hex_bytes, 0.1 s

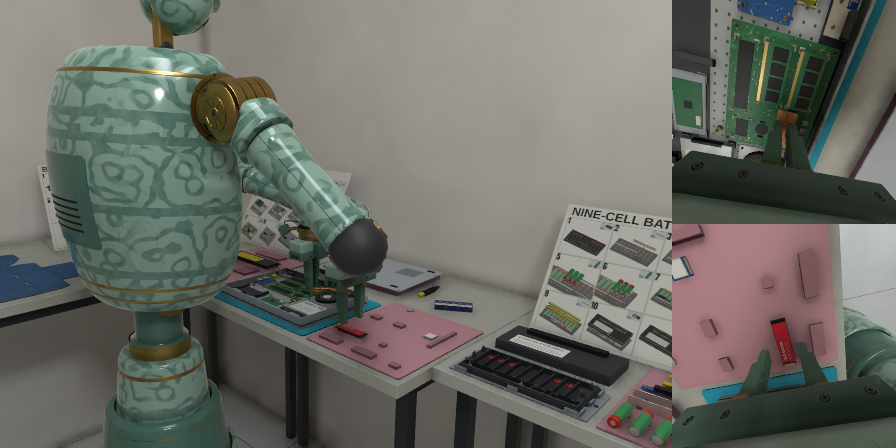R 36 459 1135, 1 100 0, -70 0 -71, 38. L -58 476 1383, 1 100 0, 71 -1 71, 7. Base. Camera 506, 0 22 97, 100 -1 0

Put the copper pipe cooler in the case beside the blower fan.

800800800800800800A8A805801800800800800D83800800800
